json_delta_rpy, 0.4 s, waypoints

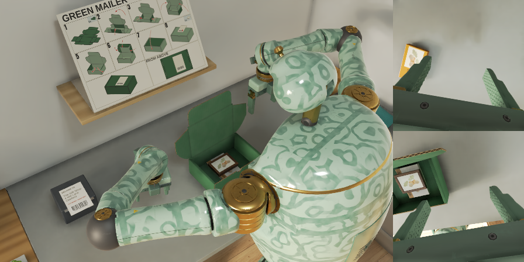R 394 -225 986, 0 1 -100, -14 -99 -1, 94. L 444 249 867, 20 -6 -98, -44 -90 -4, 83. Base. Camera -278 719 1982, 52 -49 -70, -69 -72 -2

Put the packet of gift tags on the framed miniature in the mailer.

{"right": {"position": {"x": 0.2, "y": -0.3, "z": -0.2}}, "left": {"position": {"x": 9.5, "y": 104.1, "z": -44.3}, "rotation": {"roll": 4.0, "pitch": 10.5, "yaw": -7.3}, "grip": 0.70}}
